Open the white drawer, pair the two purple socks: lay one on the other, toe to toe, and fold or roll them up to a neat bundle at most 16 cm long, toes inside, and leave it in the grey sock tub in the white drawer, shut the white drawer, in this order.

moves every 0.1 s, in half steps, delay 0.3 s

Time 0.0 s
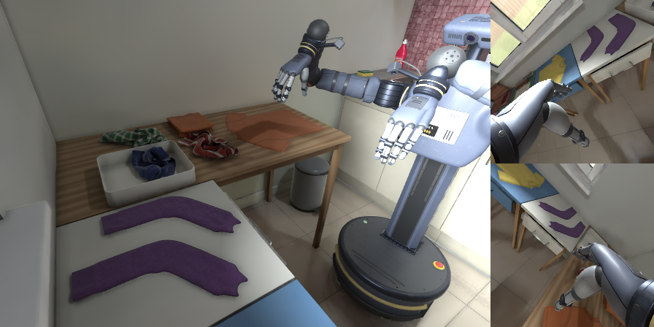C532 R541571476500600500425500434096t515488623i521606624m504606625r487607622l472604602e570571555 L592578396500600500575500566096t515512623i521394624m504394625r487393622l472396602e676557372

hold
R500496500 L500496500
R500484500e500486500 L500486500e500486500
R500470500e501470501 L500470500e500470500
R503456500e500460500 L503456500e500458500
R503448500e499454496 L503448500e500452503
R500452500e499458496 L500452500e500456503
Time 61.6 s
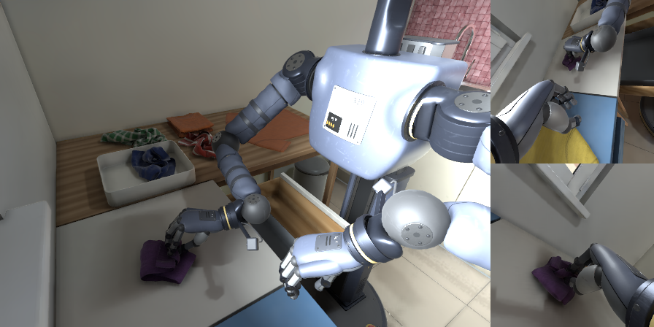C532 R460630357438577485425436482002t515533624i522550626m504550627r487547621l472549609e484605446 L532607323500600500596500471022t515472624i521434625m504435625r487434622l472432609e628554284

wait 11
Rt504536484
Rt503531487i497483492m500491494r500503501l499503500
R503500500t501513495i499502499m500505497r500511501l498512501
Rt500492500i500517500m500520499r499521501l499523501
Rt500484501i499522500m501521499r499522501l501524500
Rt500480501i499521499m501518499r501514500l502516499
Rt500488500i499512499m500509499r501509499
Ri499503500m500503500l501502499
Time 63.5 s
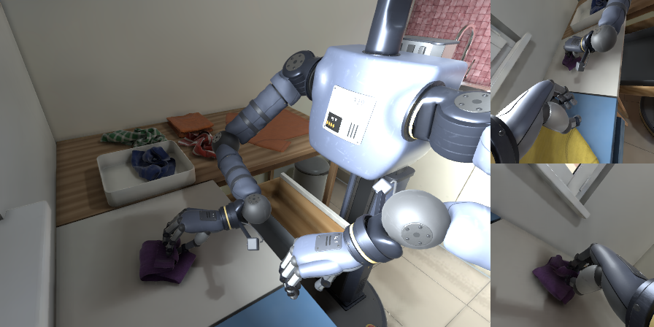C532 R460630357438577485426436482021t515529624i522564626m504566626r486565623l471569611e484605446 L532607323500600500596500471022t515472624i521434625m504435625r487434622l472432609e628554284

Ri500499500
Rl500501500
Rr500501500
hold
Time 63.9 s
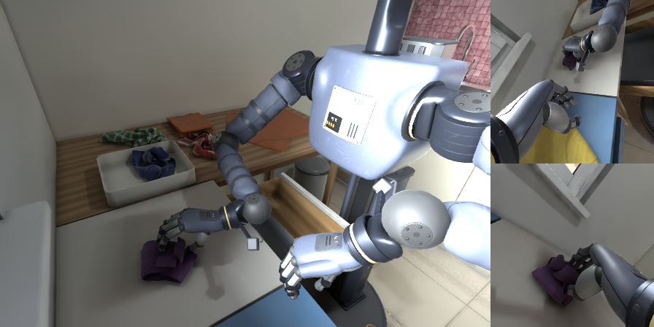C532 R460630357437577485426436482041t515519624i521575626m504575625r487574622l473576609e484605446 L532607323500600500596500471022t515472624i521434625m504435625r487434622l472432609e628554284

R500498500
Rt500499501
R503496500
R506494500
R507490499501500499500
R510484499502500496500
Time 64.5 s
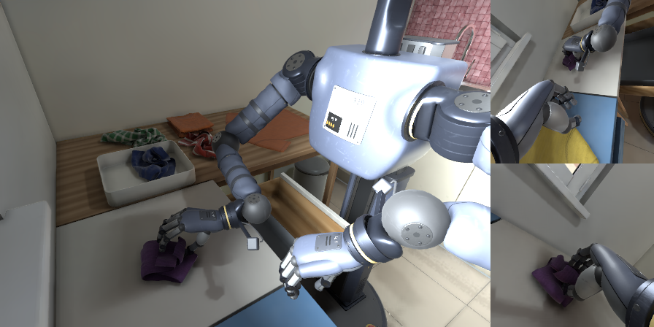C532 R460630357438577485426436482040t515519624i521574625m504575626r487575622l472577609e484605446 L532607323500600500596500471022t515472624i521434625m504435625r487434622l472432609e628554284

R514476498502500493500t500501500
R516470499502498490500
R514466501505494487500e486484497
R507468502506490483500
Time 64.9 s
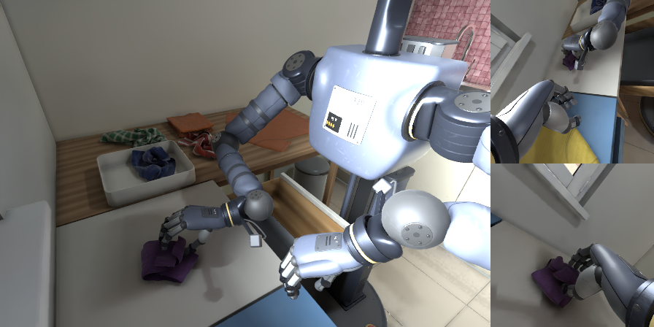C532 R462627357439578485424437482041t515518625i521574625m504574626r487575622l472577609e484604446 L532607323500600500596500471022t515472624i521434625m504435625r487434622l472432609e628554284

R500470503508486482500
R491476505509480481500
R485480508511476479500
R480482508512474478500
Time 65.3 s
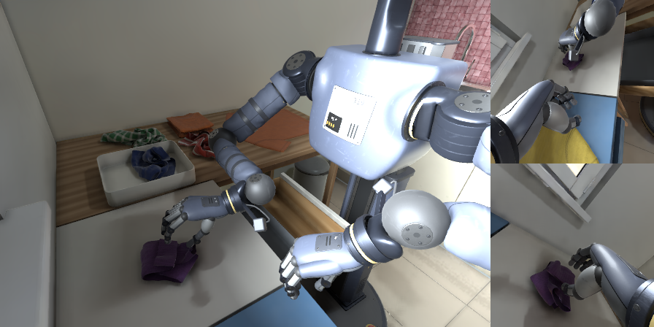C532 R465621357449584485419446475040t515519625i521574625m504574626r487575622l472577609e482602446 L532607323500600500596500471022t515472624i521434625m504435625r487434622l472432609e628554284

R477484507512472478500
R477484507509472478500
R480486508509474478500
R483486508508478482500e478464526
